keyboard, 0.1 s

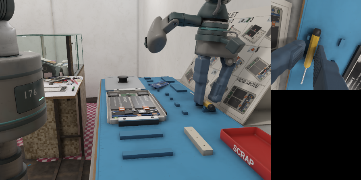R 157 157 507, -8 100 -1, -99 -9 -13, 22. Base. Camera 203, 0 26 97, 100 0 0

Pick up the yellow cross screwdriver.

> f5 x5
